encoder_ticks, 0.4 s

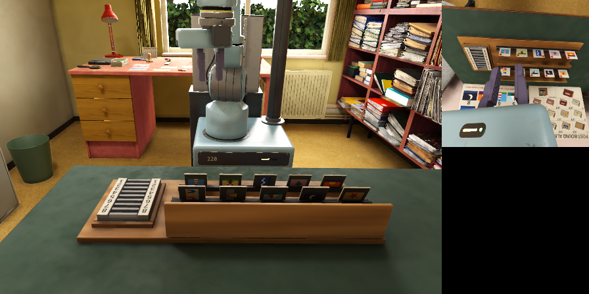R joints 8 -1 2 119 -20 72 -42, 394 -37 242, 0 0 -100, -27 96 0, 25. Torso joints 493. Base. Camera 995 -36 355, -91 2 -42, 1 100 2
2138,2041,2066,3405,1819,2871,1571,25,493,0,0,2048

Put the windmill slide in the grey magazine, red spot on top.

2135,2091,2072,3422,1843,2792,1404,25,493,0,0,2048
